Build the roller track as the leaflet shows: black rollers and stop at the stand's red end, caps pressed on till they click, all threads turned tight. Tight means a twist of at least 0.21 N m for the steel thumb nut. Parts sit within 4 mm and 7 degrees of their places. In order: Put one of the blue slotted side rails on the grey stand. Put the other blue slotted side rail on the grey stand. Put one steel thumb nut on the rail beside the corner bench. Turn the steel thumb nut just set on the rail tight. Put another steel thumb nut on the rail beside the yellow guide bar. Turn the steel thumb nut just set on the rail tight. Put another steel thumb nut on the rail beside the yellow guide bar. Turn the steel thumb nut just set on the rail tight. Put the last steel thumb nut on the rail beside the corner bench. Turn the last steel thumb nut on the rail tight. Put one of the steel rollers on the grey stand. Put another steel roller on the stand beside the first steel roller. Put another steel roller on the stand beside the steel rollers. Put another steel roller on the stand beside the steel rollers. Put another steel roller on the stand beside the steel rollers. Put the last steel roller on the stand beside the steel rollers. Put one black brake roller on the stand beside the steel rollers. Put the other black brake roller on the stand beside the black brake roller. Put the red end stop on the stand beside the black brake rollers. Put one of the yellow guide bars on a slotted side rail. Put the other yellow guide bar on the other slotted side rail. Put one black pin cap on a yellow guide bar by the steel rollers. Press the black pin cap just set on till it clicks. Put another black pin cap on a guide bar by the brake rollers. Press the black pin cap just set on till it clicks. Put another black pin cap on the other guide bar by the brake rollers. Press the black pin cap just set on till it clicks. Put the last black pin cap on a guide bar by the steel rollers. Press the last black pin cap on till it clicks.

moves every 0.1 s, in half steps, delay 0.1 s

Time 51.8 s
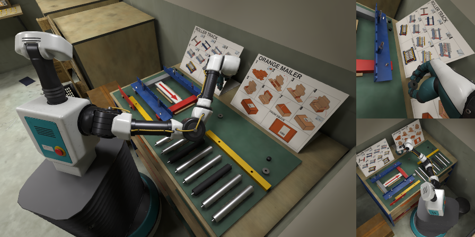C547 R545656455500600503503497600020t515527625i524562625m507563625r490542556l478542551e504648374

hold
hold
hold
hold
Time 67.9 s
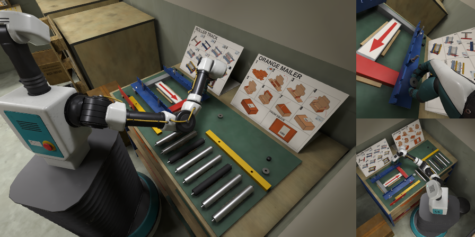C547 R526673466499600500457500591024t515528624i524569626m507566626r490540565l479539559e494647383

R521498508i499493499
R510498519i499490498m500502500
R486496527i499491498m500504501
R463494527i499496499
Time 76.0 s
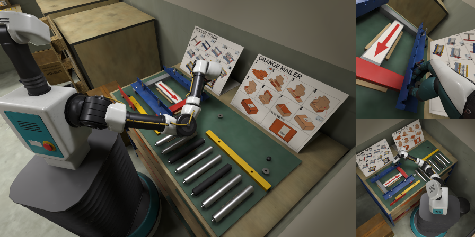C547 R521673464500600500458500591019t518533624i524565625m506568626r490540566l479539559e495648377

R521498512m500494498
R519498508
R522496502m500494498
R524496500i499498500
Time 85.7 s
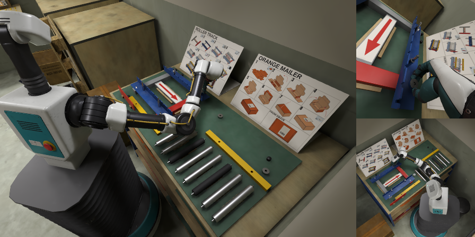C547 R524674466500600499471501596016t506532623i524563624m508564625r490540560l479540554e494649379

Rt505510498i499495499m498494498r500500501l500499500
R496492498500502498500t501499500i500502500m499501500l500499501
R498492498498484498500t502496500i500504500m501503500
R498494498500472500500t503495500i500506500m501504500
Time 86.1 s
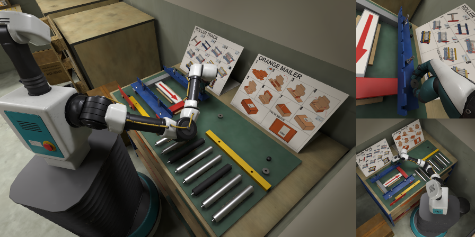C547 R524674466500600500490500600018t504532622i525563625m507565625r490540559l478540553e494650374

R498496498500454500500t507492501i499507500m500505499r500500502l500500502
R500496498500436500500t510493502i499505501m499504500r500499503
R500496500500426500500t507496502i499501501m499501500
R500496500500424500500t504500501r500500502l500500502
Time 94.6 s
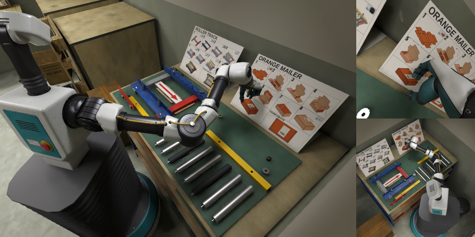C547 R575655421500600499583501556035t515522624i523571625m506572626r490540566l478539560e501623350

B499522434
B498523432
B498522434
B499520439
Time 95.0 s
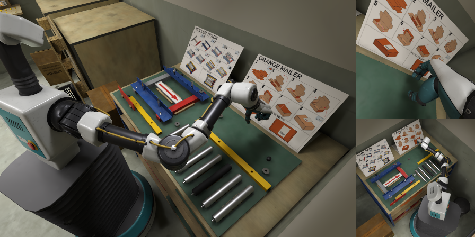C547 R573654382500600499592500538035t515522624i523571625m506572626r490540566l478539560e488623329

B500516450
B499512463
B499507479
hold
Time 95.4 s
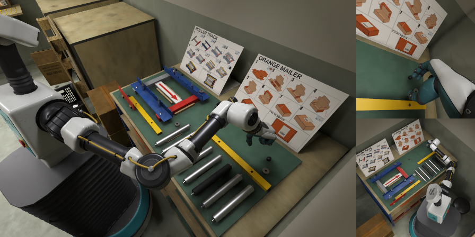C547 R567654356500600499597500525035t515522624i523571625m506572626r490540566l478539560e474623313

R497496499
hold
hold
hold
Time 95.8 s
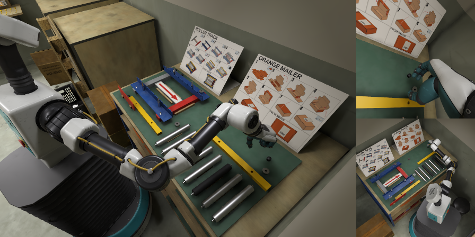C547 R568655355499600499597501525035t515522624i523571625m506572626r490540566l478539560e473624312

hold
hold
hold
R510496478500516500500
R522496457500532500500
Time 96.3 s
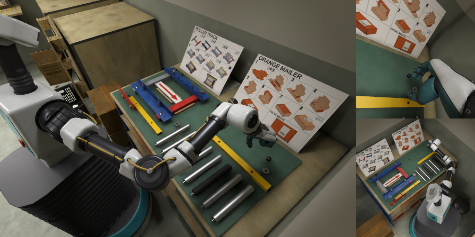C547 R567654355500600499597501525035t515522624i523571625m506572626r490540566l478539560e473624312

R527500449502542499500
R531498446499544498500
R529498448499542498500
R524498456500536500500
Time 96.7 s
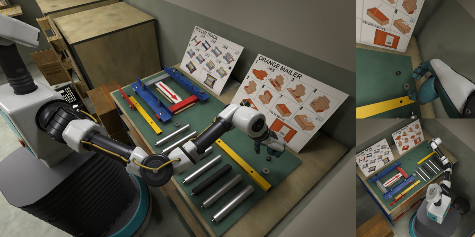C547 R574655345500600500600500498035t515522624i523571625m506572626r490540566l478539560e476632322

R512496473498522501500
R501496489497508499500
R495496497
hold
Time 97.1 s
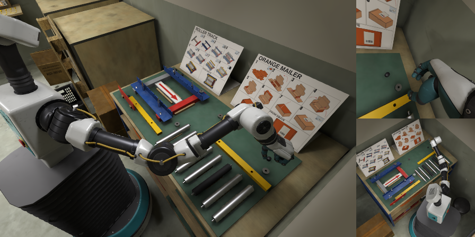C547 R578655340499600500598500481035t515522624i523571625m506572626r490540566l478539560e478634331

R496500499
R496524501
R499552504
R502570506
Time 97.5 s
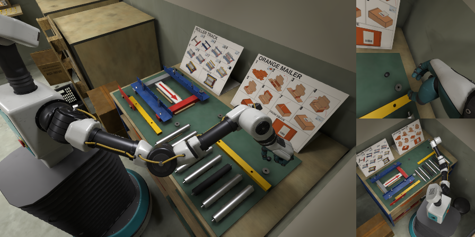C547 R578657340500600499598500481035t515522624i523571625m506572626r490540566l478539560e478635330

R501578504
R497576503
R494566502
R494546500
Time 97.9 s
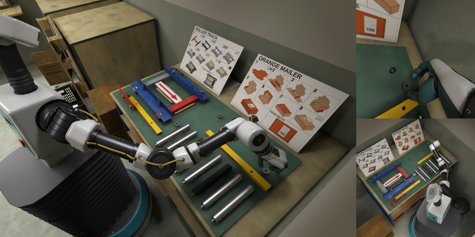C547 R579674341500600499598500481035t515522624i523571625m506572626r490540566l478539560e476641331

R496530499t500505500i500496500m500494500
R496514499
R496504499t500505500i500496500m500494500
R496498499t500504500i500495500m500494500
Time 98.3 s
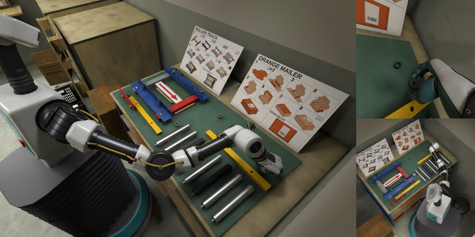C547 R579682341500600499598500481028t515525624i523569625m506568626r490540566l478539560e475644331

Rt500504500m500494500
Rt500504500i500495500m500494499
Rt500503499i500499500m500498499
Rt501507498i500498499m500497498r500500499l501501498
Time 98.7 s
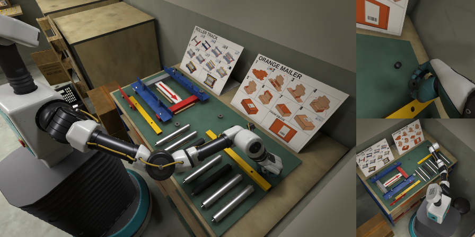C547 R579683341500600499598500481022t515527625i524565626m506563626r490540566l478539560e475644331

Rt501512497i499496499m500496498r500500497
Rt501512497l501501497
R494494500t501512497i499494499m499494498r500500497
Ri499494498r500500497l500500498
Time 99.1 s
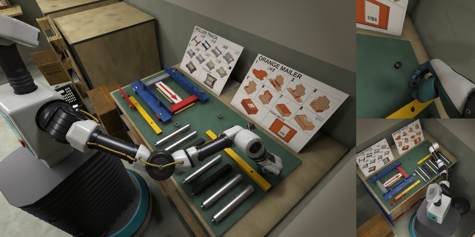C547 R579683341500600499598500481020t515529624i524565626m507563626r490540564l479540558e475644332

Rr500500497l500500498
Rr500500497l500500498
hold
R494484500r500501497l500501498
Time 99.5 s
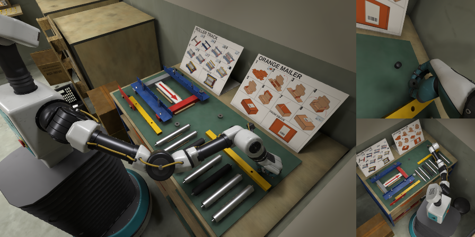C547 R579683341500600499598500481019t515529624i523565625m506562625r490540560l479540555e474644331

R494462500
R493438498
R493420498r500501498l500501498
R493416498
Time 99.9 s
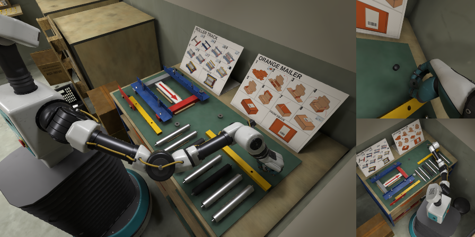C547 R578676341500600499598500481019t515529624i523565625m506562625r490541558l478541553e475641330

R492424501
R494448500r499502499
R496474499
hold
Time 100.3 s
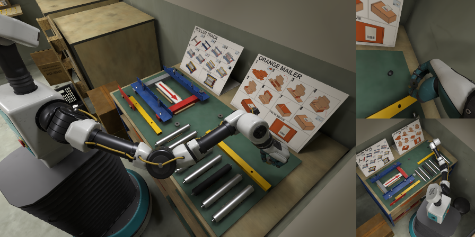C547 R578662341500600499598500481019t515529624i523565625m506562625r490542556l478542551e477636330

hold
hold
R494494500
R494484500e501492508
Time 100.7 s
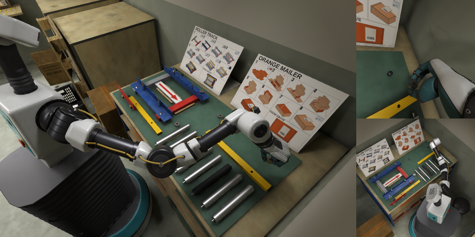C547 R578661341500600499598500481019t515529624i523565625m506562625r490543556l478542551e477636330

R495470497e500478513
R495456497e499462517
R493446498e500452519
R493440498e501448521
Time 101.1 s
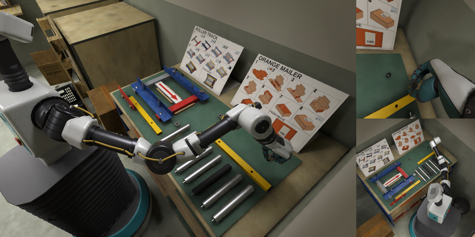C547 R578654341500600500598500481019t515529624i523565625m506562625r490543556l478542551e477632332

R494450500500502500500e501452521
R496458501e497454518
R498456501e499452517
R496456499e499452515
